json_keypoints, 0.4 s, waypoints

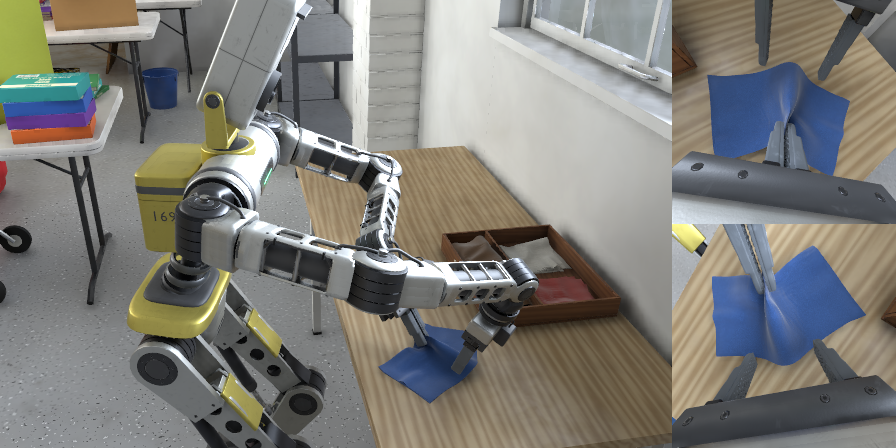R 513 -115 45, -29 17 -94, 50 87 0, 79. L 424 -68 41, 49 -29 -82, -50 -87 0, 3. Base. Camera 364 -1153 866, -9 88 -47, 99 10 0
{"right": {"points": [548.3, -136.2, 157.9, 488.3, -158.1, 45.0, 537.7, -72.7, 45.2]}, "left": {"points": [364.5, -33.6, 139.2, 417.8, -78.3, 40.8, 429.5, -58.1, 40.7]}, "base": [0.0, 0.0, 0.000]}

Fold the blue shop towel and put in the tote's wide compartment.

{"right": {"points": [543.9, -130.6, 145.8, 484.7, -151.3, 32.8, 532.6, -68.5, 33.1]}, "left": {"points": [358.3, -30.8, 138.0, 417.8, -76.8, 43.9, 427.8, -59.5, 43.9]}}
